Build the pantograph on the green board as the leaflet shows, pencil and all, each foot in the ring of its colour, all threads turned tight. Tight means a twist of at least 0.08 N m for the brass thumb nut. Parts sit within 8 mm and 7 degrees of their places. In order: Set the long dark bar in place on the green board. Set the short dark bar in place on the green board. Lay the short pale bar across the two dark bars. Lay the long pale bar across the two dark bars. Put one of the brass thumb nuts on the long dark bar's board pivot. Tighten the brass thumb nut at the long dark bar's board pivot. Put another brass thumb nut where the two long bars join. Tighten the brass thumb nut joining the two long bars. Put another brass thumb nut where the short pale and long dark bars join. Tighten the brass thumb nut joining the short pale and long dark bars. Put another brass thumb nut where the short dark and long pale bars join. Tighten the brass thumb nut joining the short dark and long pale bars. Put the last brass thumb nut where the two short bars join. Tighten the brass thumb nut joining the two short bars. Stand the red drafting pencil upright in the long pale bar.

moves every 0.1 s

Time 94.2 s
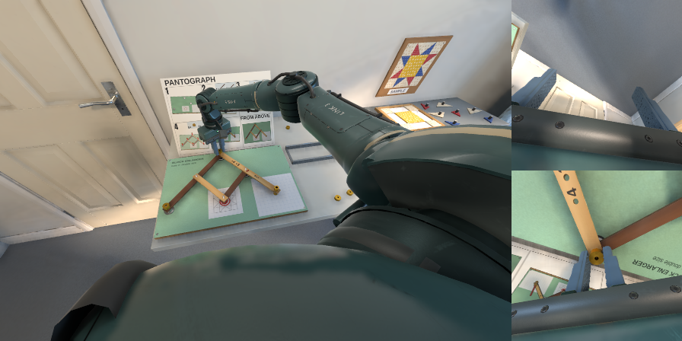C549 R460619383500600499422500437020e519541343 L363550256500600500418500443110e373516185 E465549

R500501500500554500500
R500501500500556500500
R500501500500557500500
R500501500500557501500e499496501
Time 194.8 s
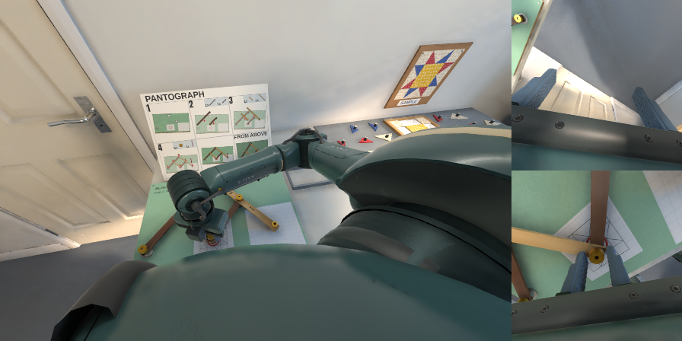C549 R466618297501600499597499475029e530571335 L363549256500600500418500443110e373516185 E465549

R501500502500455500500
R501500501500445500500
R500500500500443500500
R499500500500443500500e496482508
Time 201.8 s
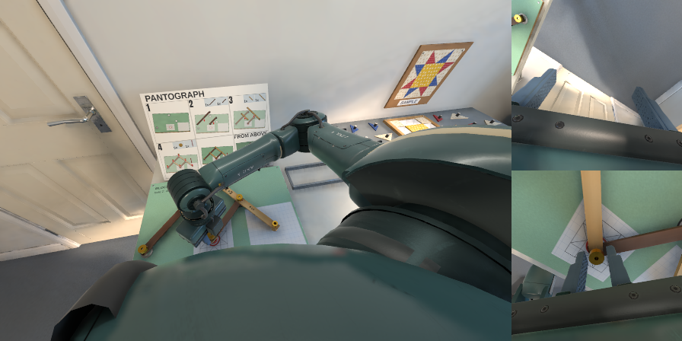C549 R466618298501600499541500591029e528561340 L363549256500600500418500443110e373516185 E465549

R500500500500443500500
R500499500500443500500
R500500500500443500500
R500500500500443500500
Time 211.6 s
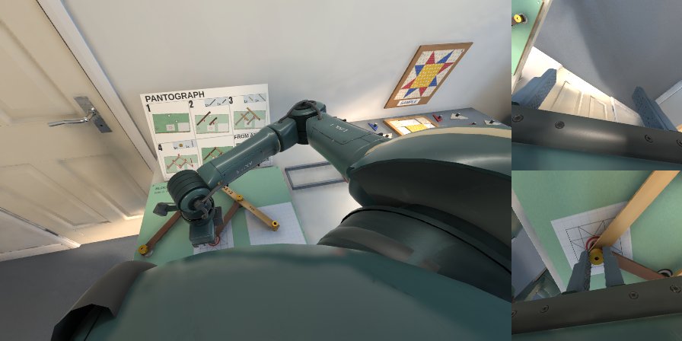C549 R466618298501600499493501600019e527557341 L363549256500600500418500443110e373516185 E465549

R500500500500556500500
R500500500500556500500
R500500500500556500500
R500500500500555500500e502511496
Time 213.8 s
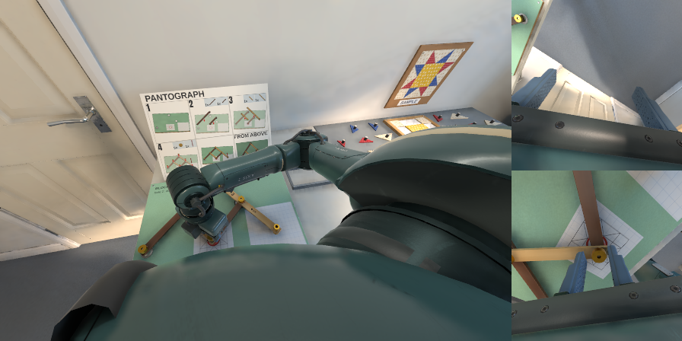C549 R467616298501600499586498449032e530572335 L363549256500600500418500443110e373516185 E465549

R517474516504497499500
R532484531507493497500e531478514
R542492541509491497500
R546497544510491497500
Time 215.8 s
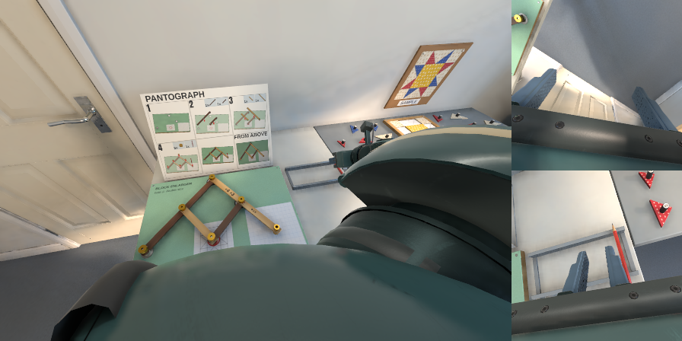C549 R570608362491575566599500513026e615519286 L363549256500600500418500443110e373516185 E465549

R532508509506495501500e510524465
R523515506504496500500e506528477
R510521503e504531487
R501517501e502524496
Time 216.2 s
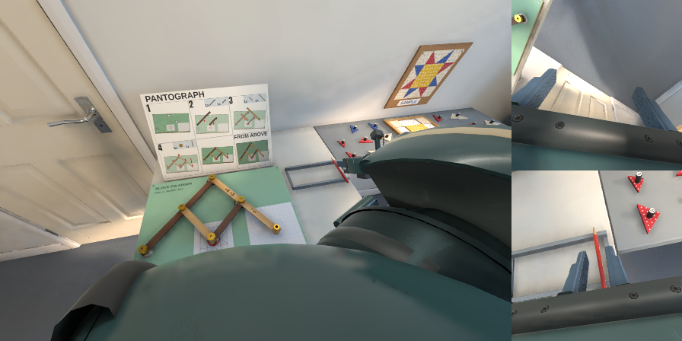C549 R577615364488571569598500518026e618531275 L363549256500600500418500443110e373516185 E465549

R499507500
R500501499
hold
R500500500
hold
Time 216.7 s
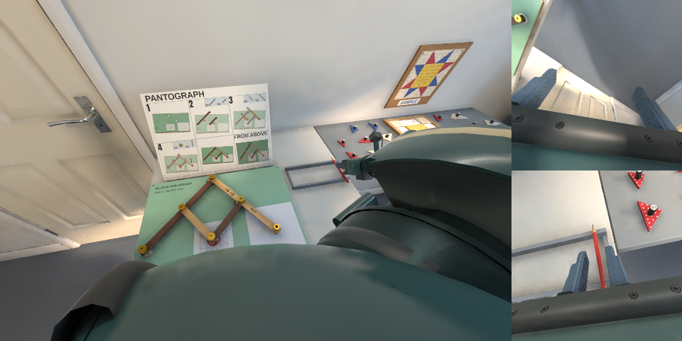C549 R577616363488572569598499518026e618533275 L363549256500600500418500443110e373516185 E465549

R500503500
R500511501
R499518501
R500519501
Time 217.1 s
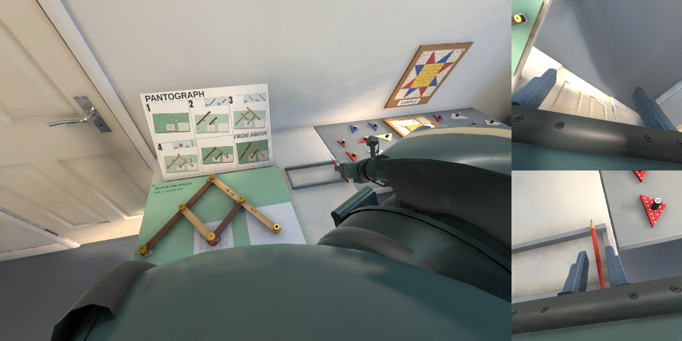C549 R577622364488572569598500518026e618538275 L363549256500600500418500443110e373516185 E465549

R500516500500499500500
R500509499
hold
hold
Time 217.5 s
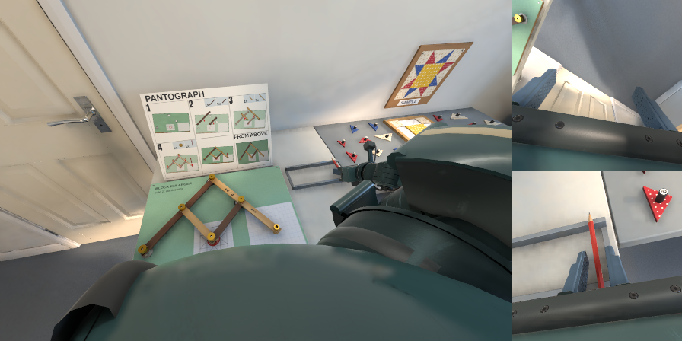C549 R577625363487572569598500519026e617543274 L363549256500600500418500443110e373516185 E465549

R500500500500500500474
hold
hold
hold
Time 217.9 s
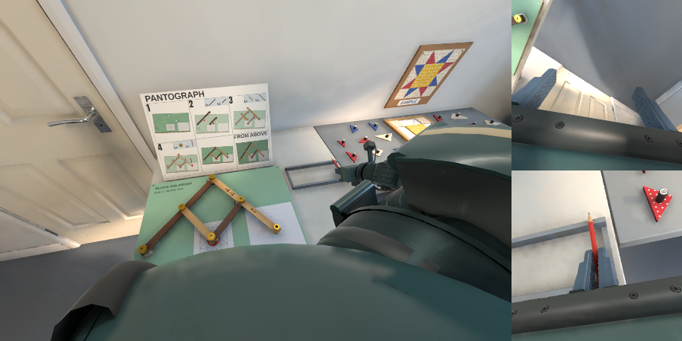C549 R577625363487572569598500519006e617543274 L363549256500600500418500443110e373516185 E465549

hold
hold
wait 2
R500484500e501496491
R498468498499500500500
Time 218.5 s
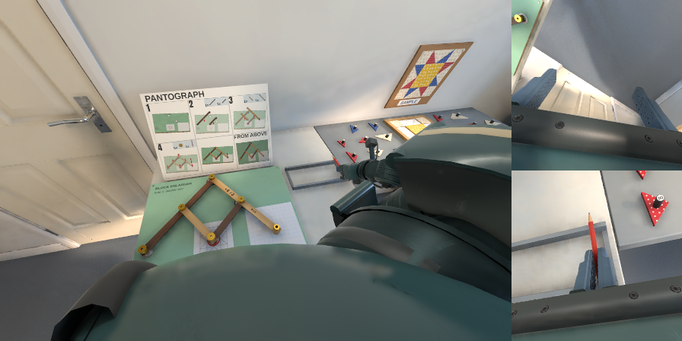C549 R577620363487572569598500518006e617543272 L363549256500600500418500443110e373516185 E465549

R488465488491501498500
R474470477483501496500
R460479465474500495500
R452487456468500495500
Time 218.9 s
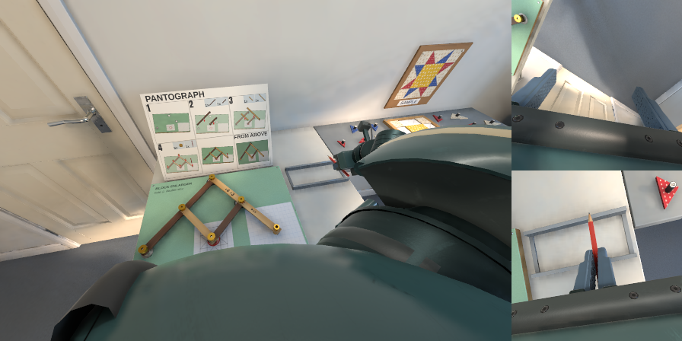C549 R564608352492589545598500518006e617528278 L363549256500600500418500443110e373516185 E465549

R448491451465500494500
R448490450464500493500
R448488449464499493500
R449486449464500493500
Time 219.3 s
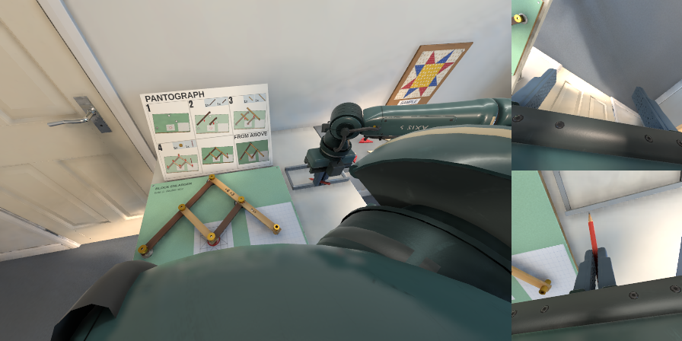C549 R542604330502600494598500518006e610530303 L363549256500600500418500443110e373516185 E465549

R449484450465500493500
R449483452465500493500
R450482453465500493500
R453484456467500494500e448515542
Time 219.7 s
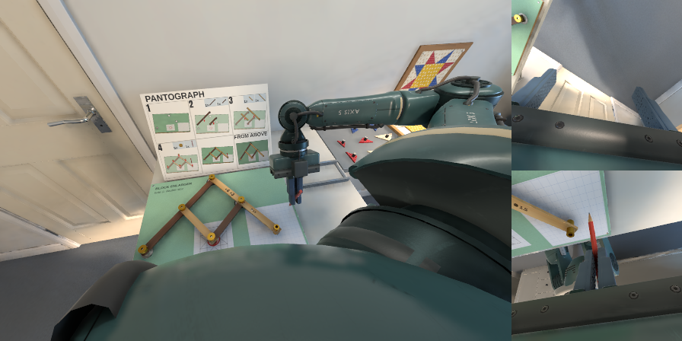C549 R520596309511583445598499519006e590539328 L363549256500600500418500443110e373516185 E465549

R465493467476501495500
R478501480486501497500
R490504491493501499500
hold
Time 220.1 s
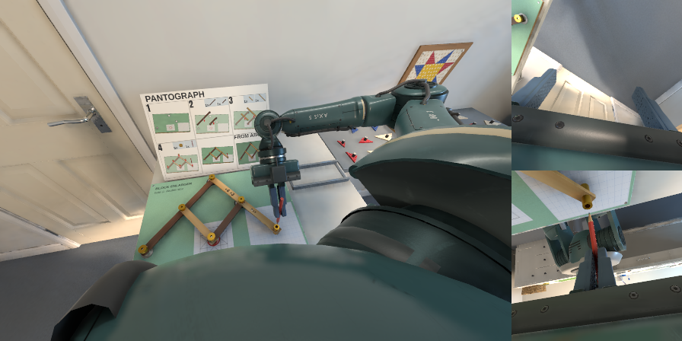C549 R511596302514570430598499518006e577543336 L363549256500600500418500443110e373516185 E465549

hold
hold
R500503499
R500505498501500501500
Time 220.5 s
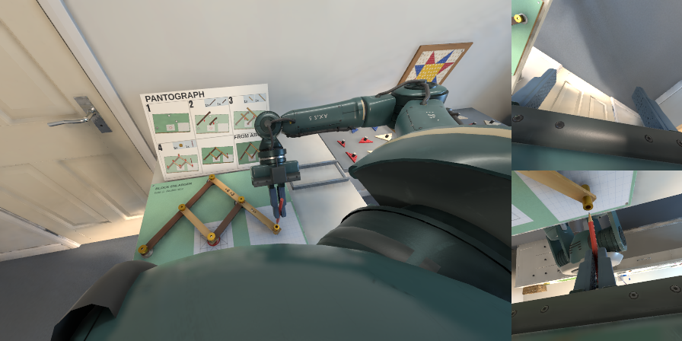C549 R511597301513570430598499518006e577543336 L363549256500600500418500443110e373516185 E465549

R501505499
R501504500
R500503500
hold
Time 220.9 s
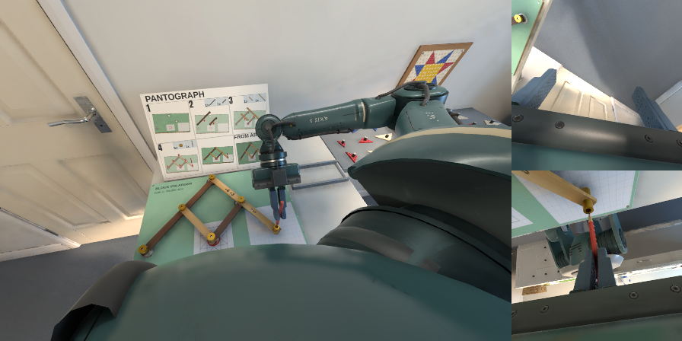C549 R512598301513571430598500518006e578544336 L363549256500600500418500443110e373516185 E465549

hold
hold
R500504501
R499509501
R499511500
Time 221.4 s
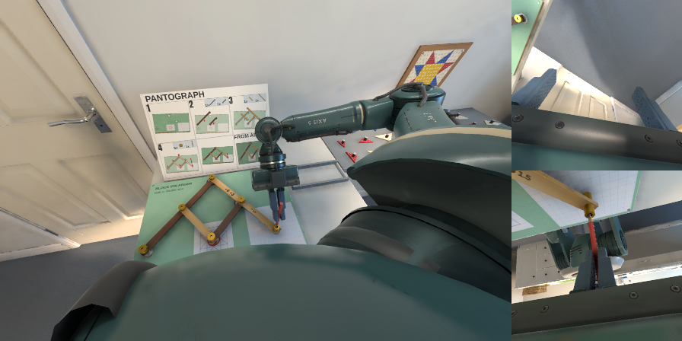C549 R511601301513571430598500518006e577544336 L363549256500600500418500443110e373516185 E465549

R500510500
R501507500
hold
R500500500
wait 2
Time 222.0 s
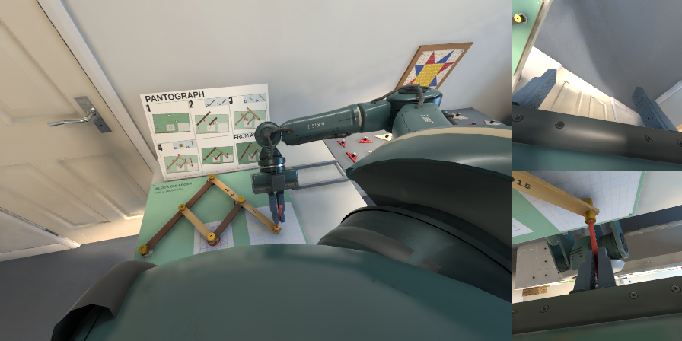C549 R512603301513571430598500518006e577545336 L363549256500600500418500443110e373516185 E465549

R499501500
R498502500
R500503500
R502502500
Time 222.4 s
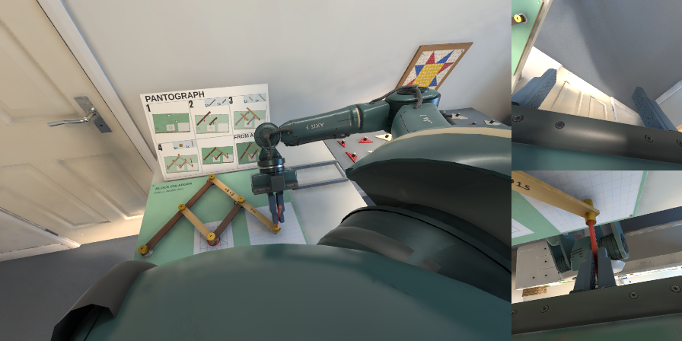C549 R511604301513571430598500518006e576546336 L363549256500600500418500443110e373516185 E465549

R501501500
R499501499
R499501500
R501501501
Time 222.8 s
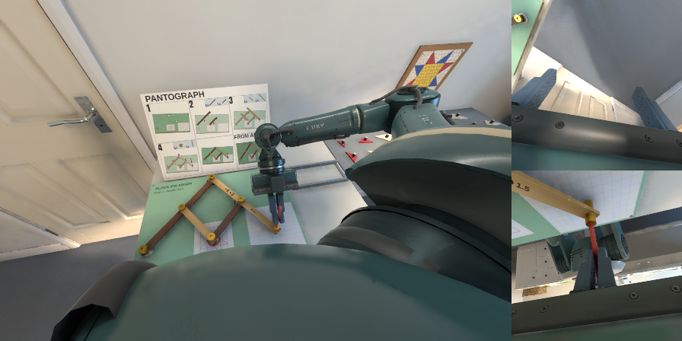C549 R511604301513571430598500518006e576546336 L363549256500600500418500443110e373516185 E465549

R501501501
R500502500
hold
hold
hold
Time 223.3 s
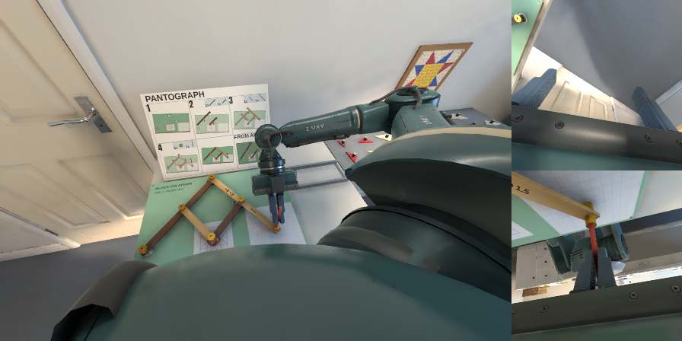C549 R512605301513571430598500518006e576546336 L363549256500600500418500443110e373516185 E465549

R500502502
R499505503
R498506504
R498506505
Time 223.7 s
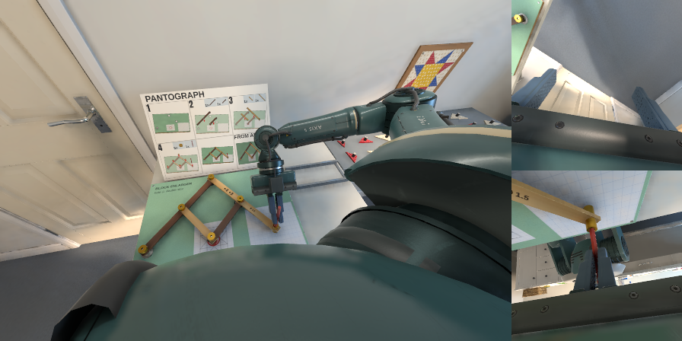C549 R511607303513571430598500518006e576547336 L363549256500600500418500443110e373516185 E465549

R499506505
R499505505
R499503503
hold
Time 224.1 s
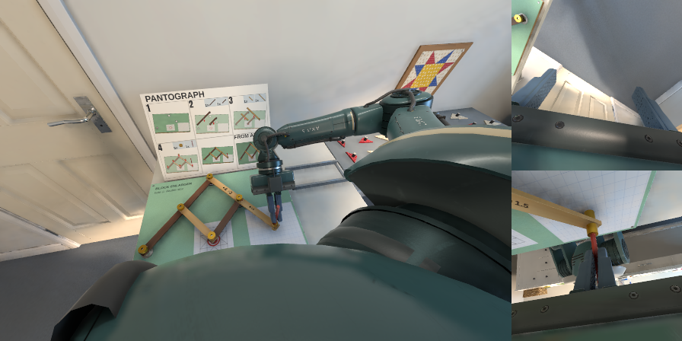C549 R511609304513571430598500518006e575547337 L363549256500600500418500443110e373516185 E465549

hold
R500500500500500500519
hold
hold
hold
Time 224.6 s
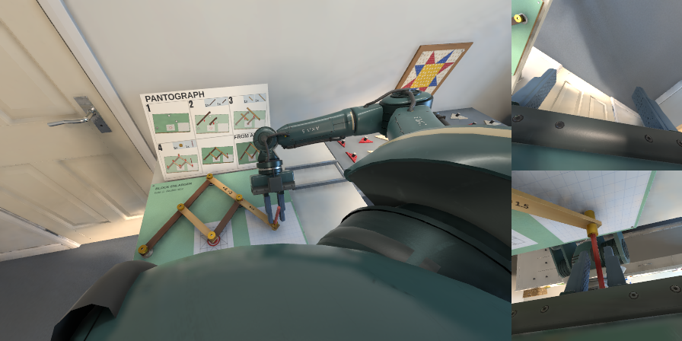C549 R511609304513571430598500518025e575547337 L363549256500600500418500443110e373516185 E465549

R500499501500500500525
R498491509
R497482517
R496475522
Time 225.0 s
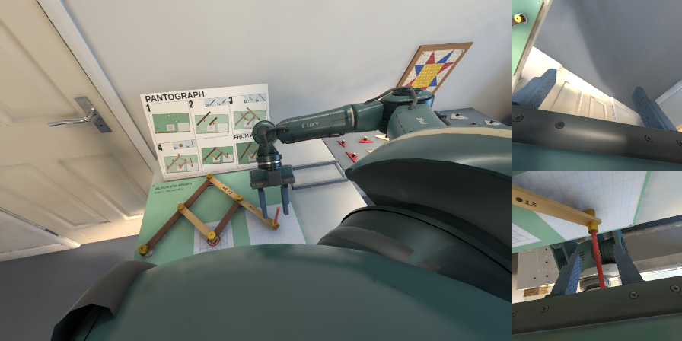C549 R510605308513571431598500518050e574546337 L363549256500600500418500443110e373516185 E465549

R496469523
R496462521
R497458517
R498462511
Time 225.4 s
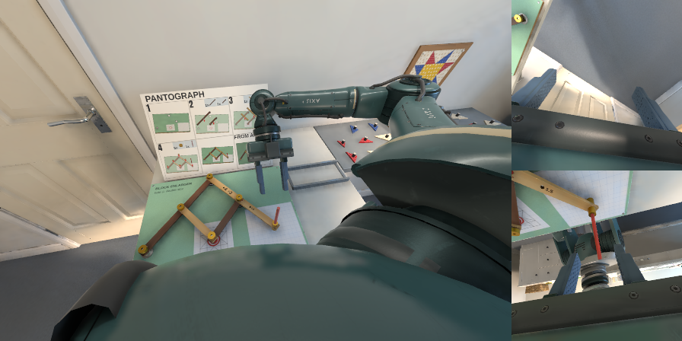C549 R508589317513571430598500518050e574541338 L363549256500600500418500443110e373516185 E465549

R499472507
R499485504
hold
hold
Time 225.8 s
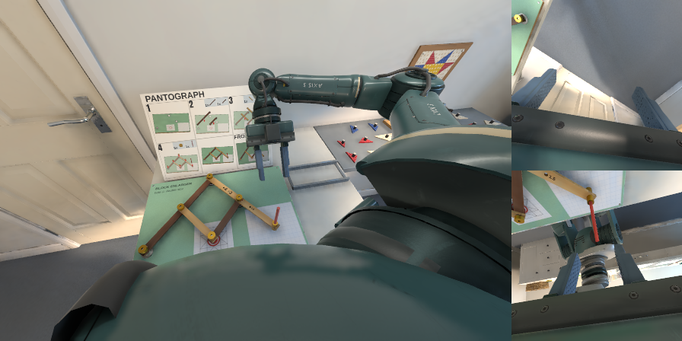C549 R508581319513571430598500518050e573539339 L363549256500600500418500443110e373516185 E465549

hold
hold
hold
hold
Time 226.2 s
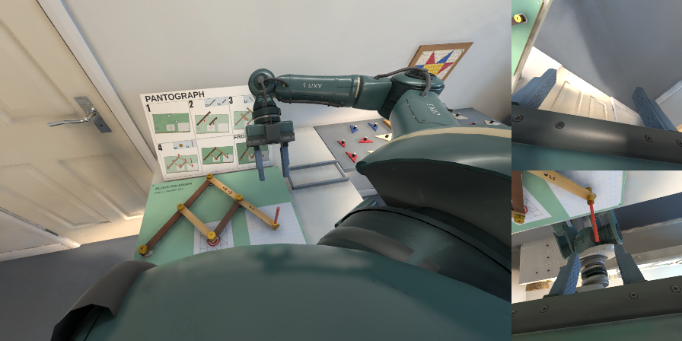C549 R508581319513571430598500518050e573539339 L363549256500600500418500443110e373516185 E465549

hold
hold
hold
hold
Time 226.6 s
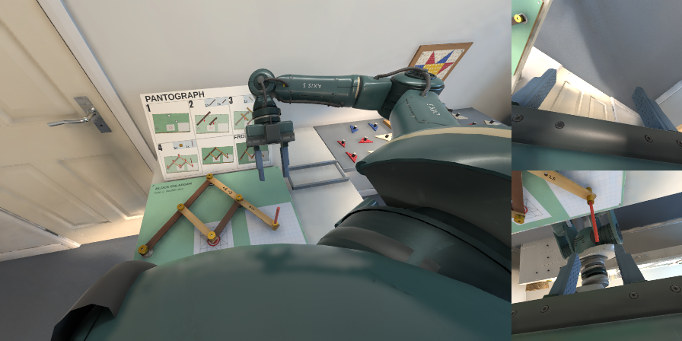C549 R508581319513571430598500518050e573539339 L363549256500600500418500443110e373516185 E465549

done
